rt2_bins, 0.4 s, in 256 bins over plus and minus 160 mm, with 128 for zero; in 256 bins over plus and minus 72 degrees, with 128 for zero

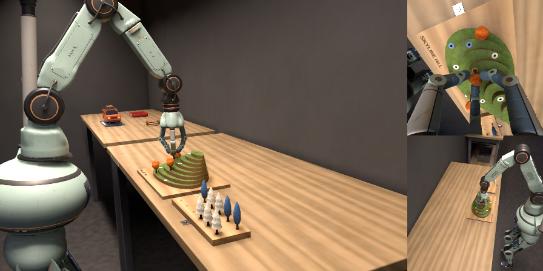R 411 -1 88, 0 0 -100, 66 -75 0, 21, tips 0 -19 146, 16 9 145, -16 9 145. Base. Camera 0 -1280 397, 38 91 -19, 92 -39 -4

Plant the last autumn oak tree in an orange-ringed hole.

0 128 128 127 128 128 128 202 128 118 131 137 134 131 119 135 131 128 128 128
